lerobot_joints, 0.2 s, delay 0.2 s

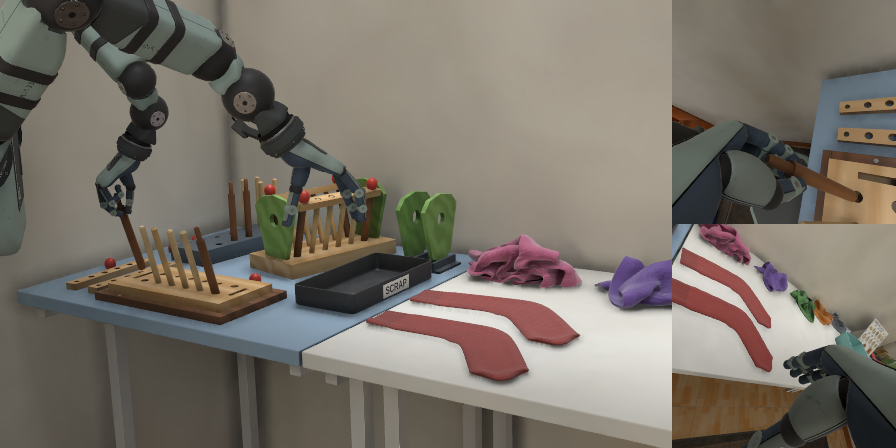R joints 150 33 28 110 38 -4 -23, 540 -239 254, 0 0 -100, 100 1 0, 81, tips 13 -10 103, 18 89 104, 3 90 105, -11 90 102. L joints 157 23 5 132 47 -45 155, 288 338 181, 19 16 -97, 98 -3 18, 6, tips 12 -30 104, 20 -52 106, 5 -44 105, -8 -36 47. Torso joints 725. Base. Camera 227 -1532 531, 24 95 -21, 97 -26 -4
{"right_j1.pos": 149.8, "right_j2.pos": 33.0, "right_j3.pos": 28.0, "right_j4.pos": 109.7, "right_j5.pos": 38.0, "right_j6.pos": -3.8, "right_j7.pos": -22.8, "right_grip.pos": 100, "right_thumb_x.pos": 12.5, "right_thumb_y.pos": -10.3, "right_thumb_z.pos": 103.3, "right_index_x.pos": 17.8, "right_index_y.pos": 89.0, "right_index_z.pos": 104.3, "right_middle_x.pos": 3.3, "right_middle_y.pos": 89.6, "right_middle_z.pos": 105.3, "right_ring_x.pos": -10.5, "right_ring_y.pos": 89.9, "right_ring_z.pos": 102.2, "left_j1.pos": 157.0, "left_j2.pos": 23.2, "left_j3.pos": 5.4, "left_j4.pos": 131.6, "left_j5.pos": 47.1, "left_j6.pos": -44.9, "left_j7.pos": 154.8, "left_grip.pos": 7, "left_thumb_x.pos": 12.4, "left_thumb_y.pos": -29.7, "left_thumb_z.pos": 104.4, "left_index_x.pos": 20.3, "left_index_y.pos": -51.9, "left_index_z.pos": 105.9, "left_middle_x.pos": 4.7, "left_middle_y.pos": -44.1, "left_middle_z.pos": 104.5, "left_ring_x.pos": -8.3, "left_ring_y.pos": -35.7, "left_ring_z.pos": 47.0, "t1.pos": 724.6, "forward.pos": 0.0, "left.pos": 0.0, "turn_left.pos": 0.0}

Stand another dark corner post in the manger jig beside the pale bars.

{"right_j1.pos": 149.9, "right_j2.pos": 33.1, "right_j3.pos": 28.0, "right_j4.pos": 109.9, "right_j5.pos": 38.1, "right_j6.pos": -3.8, "right_j7.pos": -22.8, "right_grip.pos": 100, "right_thumb_x.pos": 12.5, "right_thumb_y.pos": -10.3, "right_thumb_z.pos": 103.3, "right_index_x.pos": 17.8, "right_index_y.pos": 89.0, "right_index_z.pos": 104.3, "right_middle_x.pos": 3.3, "right_middle_y.pos": 89.6, "right_middle_z.pos": 105.3, "right_ring_x.pos": -10.6, "right_ring_y.pos": 89.9, "right_ring_z.pos": 102.2, "left_j1.pos": 155.1, "left_j2.pos": 23.8, "left_j3.pos": 5.3, "left_j4.pos": 131.3, "left_j5.pos": 46.4, "left_j6.pos": -43.4, "left_j7.pos": 155.3, "left_grip.pos": 0, "left_thumb_x.pos": 13.8, "left_thumb_y.pos": -38.9, "left_thumb_z.pos": 101.5, "left_index_x.pos": 18.4, "left_index_y.pos": -42.5, "left_index_z.pos": 102.4, "left_middle_x.pos": 5.7, "left_middle_y.pos": -44.1, "left_middle_z.pos": 104.5, "left_ring_x.pos": -8.3, "left_ring_y.pos": -35.8, "left_ring_z.pos": 46.9, "t1.pos": 724.7, "forward.pos": -0.1, "left.pos": -0.1, "turn_left.pos": 0.0}
